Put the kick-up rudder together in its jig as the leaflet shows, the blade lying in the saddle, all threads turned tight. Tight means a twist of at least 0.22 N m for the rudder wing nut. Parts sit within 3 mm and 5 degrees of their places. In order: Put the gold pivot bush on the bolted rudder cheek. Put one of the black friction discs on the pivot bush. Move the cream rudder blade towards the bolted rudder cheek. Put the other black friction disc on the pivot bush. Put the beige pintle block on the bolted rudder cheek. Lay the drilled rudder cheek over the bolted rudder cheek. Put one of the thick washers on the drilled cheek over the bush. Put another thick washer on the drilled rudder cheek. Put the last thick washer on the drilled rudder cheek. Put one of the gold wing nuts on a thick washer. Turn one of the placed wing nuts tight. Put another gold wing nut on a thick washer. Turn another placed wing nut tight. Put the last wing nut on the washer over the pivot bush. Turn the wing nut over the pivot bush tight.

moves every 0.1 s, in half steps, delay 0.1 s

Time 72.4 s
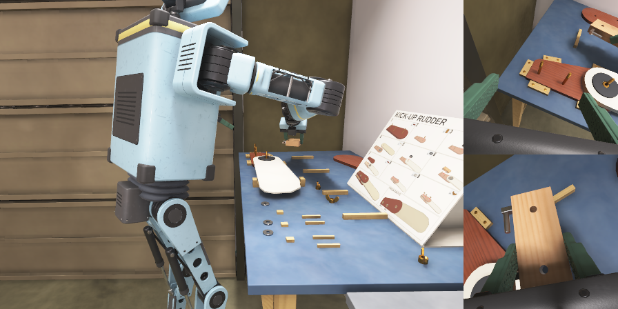C513 R566566576514580558596503474055e569512470 L498551607580557517521500402104e391562584

R440498553512466496500
R450498543509474495500
R464498531507482496500
R482498517505490497500
hold
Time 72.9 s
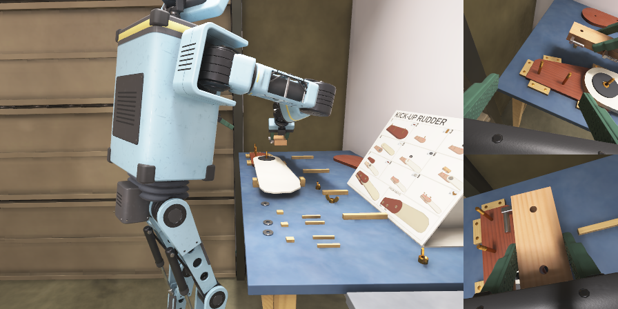C513 R553566588501575566600500498055e567513476 L498551607580557517521500402104e392562584

hold
hold
hold
R479502511
R458504523
R447504529
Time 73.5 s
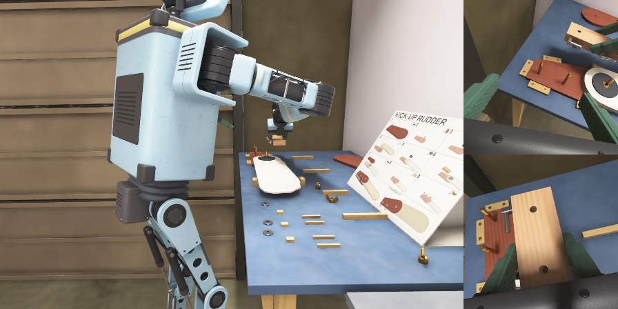C513 R551566589501574567600500499055e566514477 L498551607580557517521500402104e391562584

R449504528
R449506528501498502500
R447506529
R447504529e475502538
R447506529
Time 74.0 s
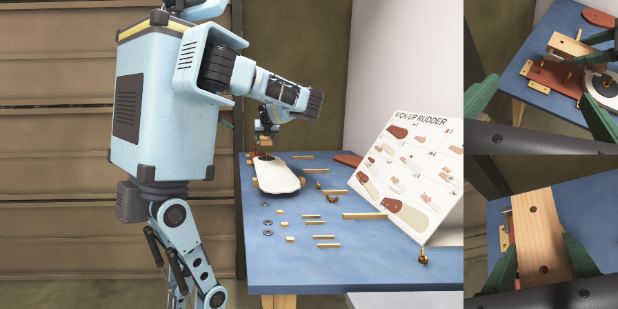C513 R537567597500574567600500500055e560517487 L498551607580557517521500402104e391562584

R458512523
R469522514
R486512508500500500500
R496502502
hold
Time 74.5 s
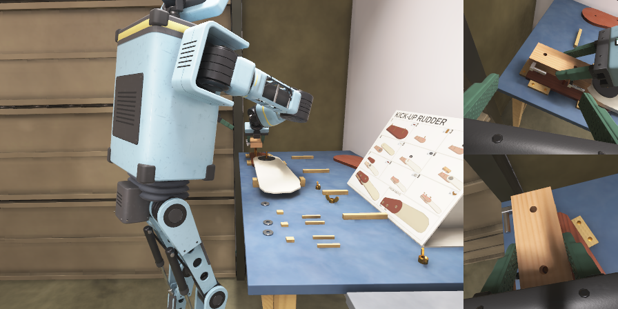C513 R527571602500574567600500500055e555519494 L498551607580557517521500402104e391562584

hold
R500502500
R501504502500498500500
R500506500
R500506500
R502510499
